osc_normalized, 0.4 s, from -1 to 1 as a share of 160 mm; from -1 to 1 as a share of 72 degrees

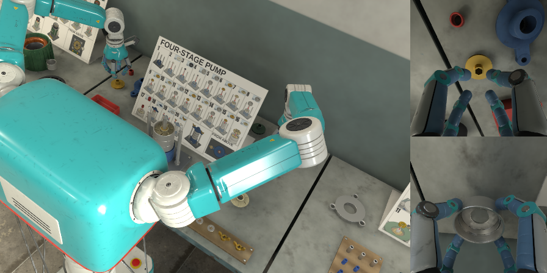R 590 -361 88, 12 -10 -99, 70 72 1, 64, tips 0 -38 123, 38 0 123, 0 39 123, -39 0 123. L 494 313 71, 0 0 -100, 49 -87 0, 33, tips 0 23 123, 23 0 123, 0 -23 123, -23 0 123. Base. Camera -333 -505 1004, 61 30 -74, 55 -82 13

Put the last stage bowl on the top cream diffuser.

[-0.477, 0.166, 0.327, 0.000, 0.000, 0.000, 0.22, 0.000, 0.000, 0.000, 0.000, 0.000, 0.000, 0.000, 0.000, 0.000, 0.000, 0.000, 0.000, 0.000, 0.000, 0.000, 0.000, 0.000, 0.000, 0.48, 0.000, 0.000, 0.000, 0.000, 0.000, 0.000, 0.000, 0.000, 0.000, 0.000, 0.000, 0.000, 0.000, 0.000, 0.000]
